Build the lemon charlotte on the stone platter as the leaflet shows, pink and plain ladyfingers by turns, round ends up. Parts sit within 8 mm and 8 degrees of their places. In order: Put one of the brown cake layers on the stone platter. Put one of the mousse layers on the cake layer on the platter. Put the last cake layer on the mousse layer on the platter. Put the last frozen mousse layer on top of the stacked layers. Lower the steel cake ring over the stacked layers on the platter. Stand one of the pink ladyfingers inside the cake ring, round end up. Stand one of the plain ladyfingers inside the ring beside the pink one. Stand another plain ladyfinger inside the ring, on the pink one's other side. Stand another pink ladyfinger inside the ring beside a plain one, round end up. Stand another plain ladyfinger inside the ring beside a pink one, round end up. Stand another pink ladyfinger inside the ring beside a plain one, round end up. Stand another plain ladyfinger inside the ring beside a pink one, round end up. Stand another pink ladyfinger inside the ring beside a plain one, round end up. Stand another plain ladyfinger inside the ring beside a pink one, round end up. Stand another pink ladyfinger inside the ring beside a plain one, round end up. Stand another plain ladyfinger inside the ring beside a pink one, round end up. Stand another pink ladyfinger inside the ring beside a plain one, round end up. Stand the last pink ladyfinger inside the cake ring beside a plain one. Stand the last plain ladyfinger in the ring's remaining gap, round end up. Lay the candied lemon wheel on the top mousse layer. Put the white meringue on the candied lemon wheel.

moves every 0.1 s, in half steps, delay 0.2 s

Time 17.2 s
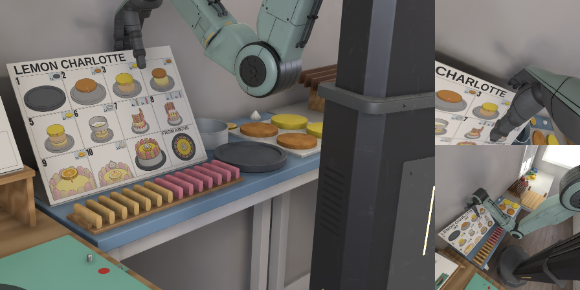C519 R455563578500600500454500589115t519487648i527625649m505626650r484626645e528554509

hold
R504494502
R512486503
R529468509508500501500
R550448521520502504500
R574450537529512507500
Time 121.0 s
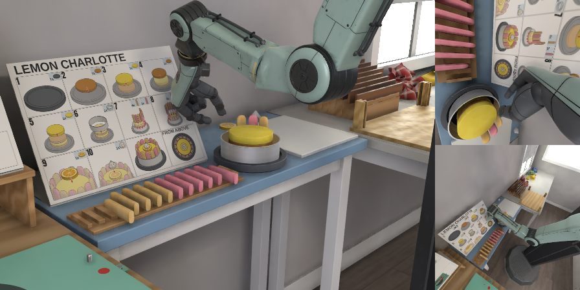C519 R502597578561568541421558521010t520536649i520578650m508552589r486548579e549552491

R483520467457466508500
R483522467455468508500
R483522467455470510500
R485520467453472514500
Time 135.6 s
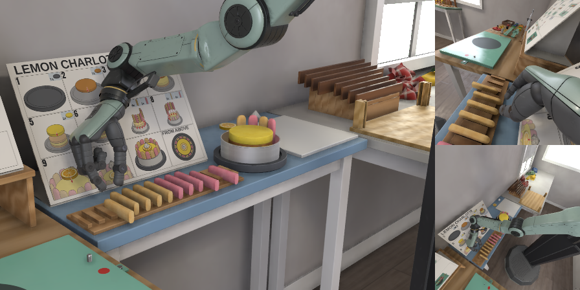C519 R451615515527593473424503435009t519536649i521576650m508552590r486548580e520532505

R507506493498500498500
R511502489493500495500
R517502484491500493500
R513500487493500495500
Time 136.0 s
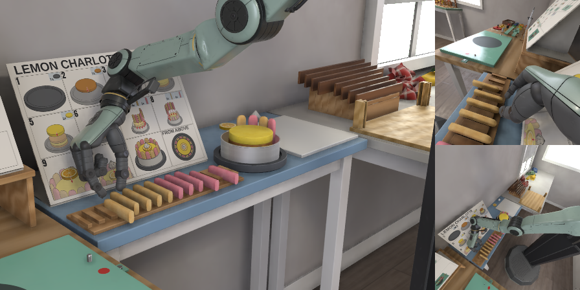C519 R452618514528592472424504435011t519534649i521578650m508552590r486548580e519530506

R507502491496500496500
R499500494
R493500493
hold
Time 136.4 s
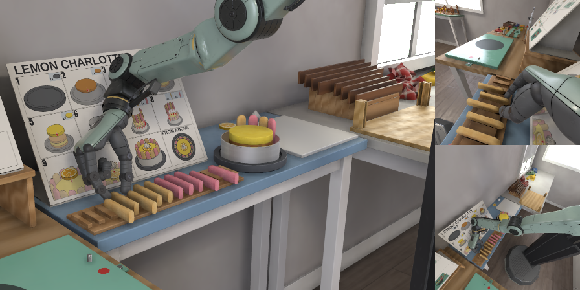C519 R455618511532589468424504435011t519534649i521578650m508552590r486548580e518529507

hold
hold
Rt500502500i500498500
Rt500505500i500495500
hold
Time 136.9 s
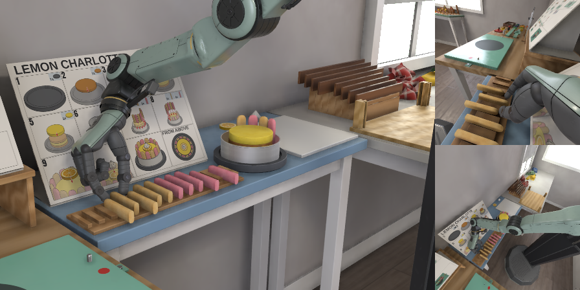C519 R454618511532589468424504435011t519534649i521578650m508552590r486548580e517528507

Rt500505500i500495500
Rt500504500i500495500
Rt500504500i500495500
Rt500504500i501494500
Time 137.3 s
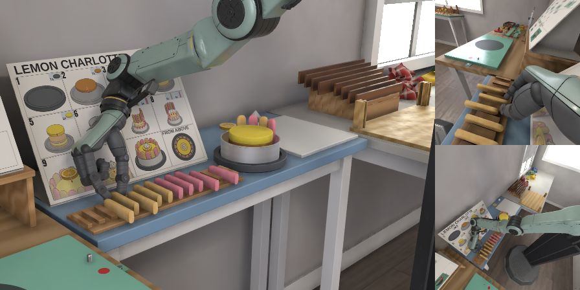C519 R454618511532589468424504435003t519540649i521572650m508552590r486548580e517529507

Rt500502499i500497499
Rt501505498i501494498m500500498r500500498
Rt501509497i502491496m500499496r500500496
Rt501510497
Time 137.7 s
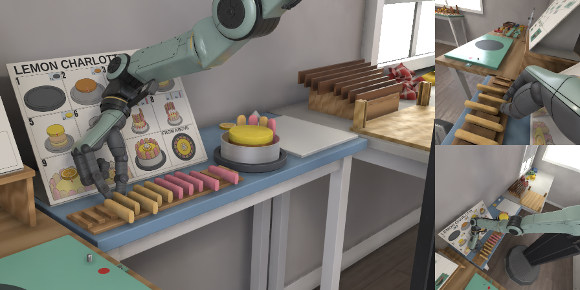C519 R454618511532589468424503435000t519541649i521569651m508552590r486548580e517529507

R500496500t501510497i502490497m500500496r500500496
R500492500t501510497m500500496r500500497
R500484500i501490497m500500496r500500497
R500478500m500500496r500501497
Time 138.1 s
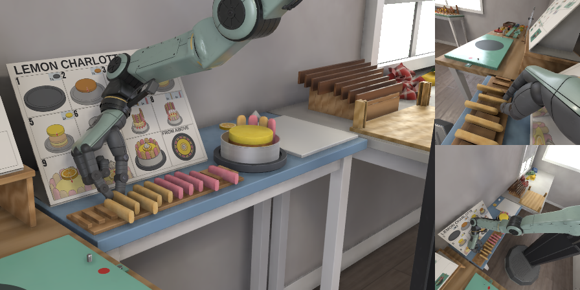C519 R454618511532589468424503435000t520543648i522568650m508552585r486549575e517529507

R502472500
R502468500m500500496r500501497
R509468507504502504500
R517470514509504507500m500501497r500501497
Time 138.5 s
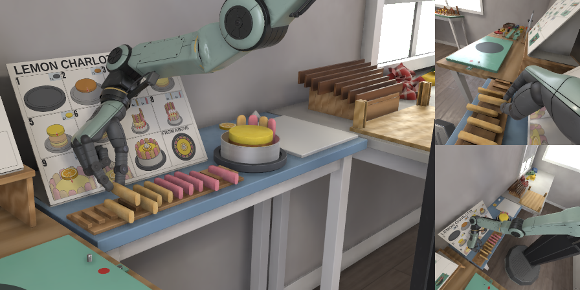C519 R454612511531589468424504435000t519543648i522568650m508552580r486550571e520533505

R526474518511504509500
R530478523513506511500
R535482527517508512500m500501499r500501499
R541482530519506514500
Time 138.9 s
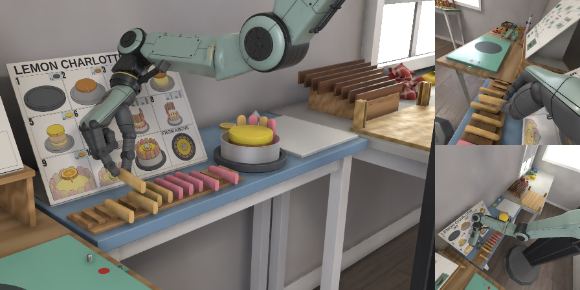C519 R458606514525593474422504437000t519543648i522568650m508553577r486551568e529541500

R548480536522506516500
R552478539524508516500
R558476543528508517500
R565472550532508519500
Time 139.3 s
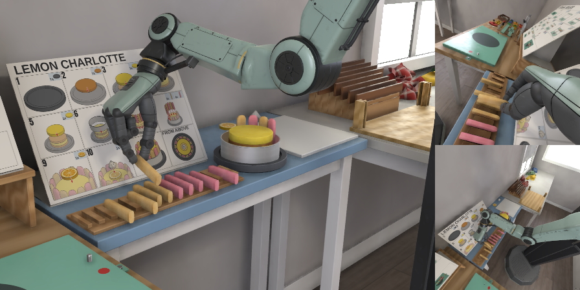C519 R466602522512599488418503443000t519543648i522568650m508554576r486551567e543550493

R573470555536508521500
R582466561540510522500
R586464564542512522500
R589464568544512520500
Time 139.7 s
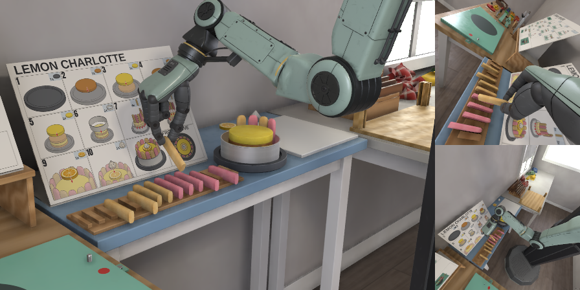C519 R481595534496599513414503449000t519543648i522568650m508554576r486552567e558556484

R589464568544512518500
R589466566544514516500
R591468566544516516500
R593470566543518514500
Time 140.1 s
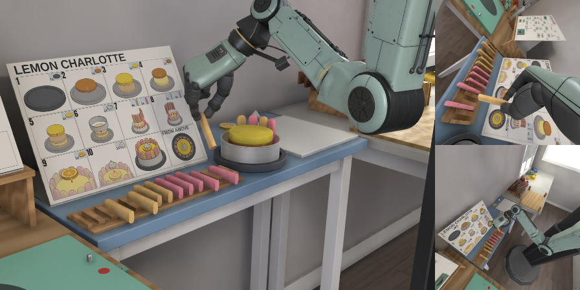C519 R500586550484588544409504459000t519543648i522568650m508554576r486552567e572560471

R593474566543520512500
R593482566543522512500
R595492565541524510500
R590502560537524507500
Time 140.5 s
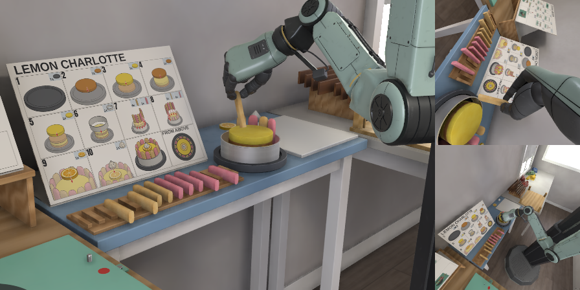C519 R520579565483568571404504473000t519543648i522568650m508554576r486552567e578560458

R581510553531522505500
R556518537520518504500
R530522519512512501500
R513514509
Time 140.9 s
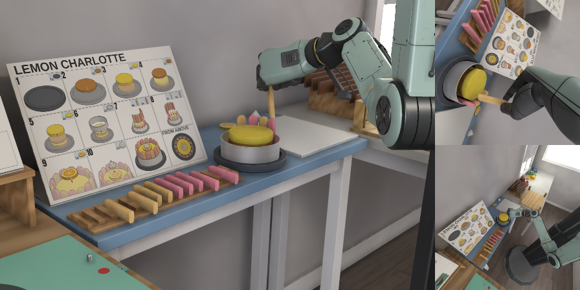C519 R538578577491548587401502489000t519543648i522568650m508554576r486552567e577559449

hold
hold
R500504500
R500516498500504502500
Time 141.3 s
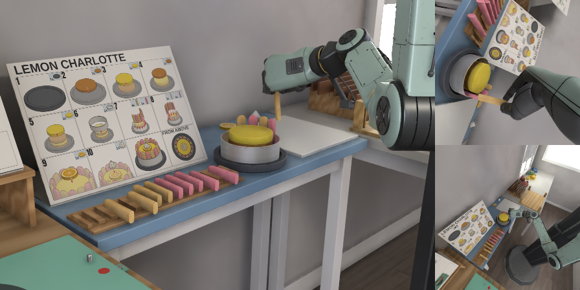C519 R541581579494545589400503492000t519543648i522568650m508554576r486552567e577559448

R500528498498506504500
R500534498
R500532498500502502500
R498528498
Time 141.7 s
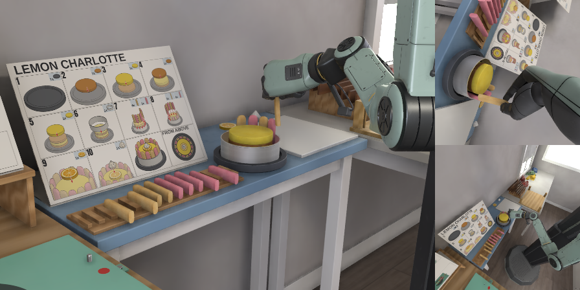C519 R541585579496546589400501495000t519543648i522568650m508554576r486552567e577559447

R494522499
R496520500
R500522500
R504522502498498502500
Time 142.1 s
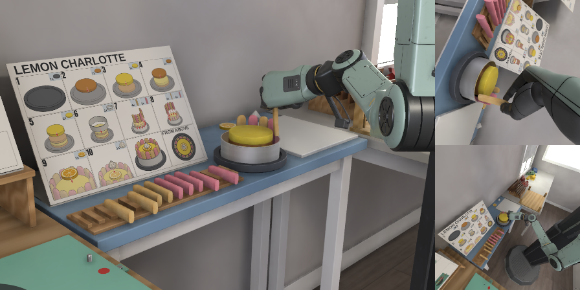C519 R540591579496545589400500496000t519543648i522568650m508554576r486552567e577559446

R508524503499498506500
R511530505499496510500
R511536505499496512500
R508530503499498510500
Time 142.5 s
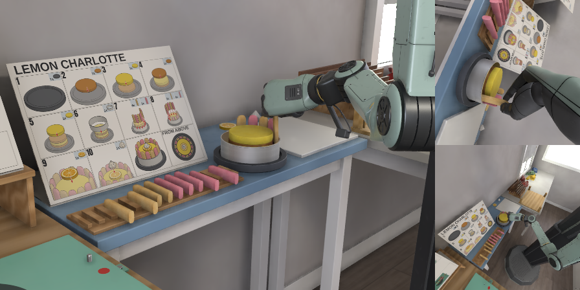C519 R541596579494546589400497494000t519543648i522568650m508554576r486552567e577559447

R506522501499500506500
R502516500
R500512500
R500506500500500500500
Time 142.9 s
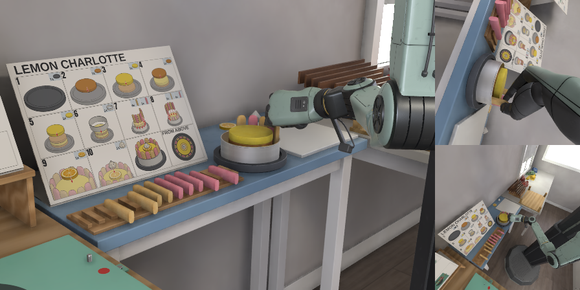C519 R543602580489546588401490493000t519543648i522568650m508554576r486552567e576559449

hold
hold
Rt501507498i501493497
Rt500502499i500498499
Rt500499500i500501500
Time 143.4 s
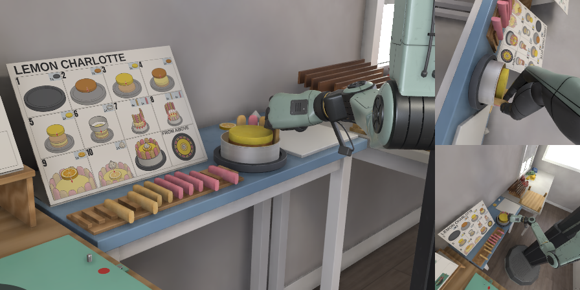C519 R542603580489546588401490493000t519543648i522568650m508554576r486552567e576560450

hold
Rt500499500i500501500
hold
Rt500497500i499503500
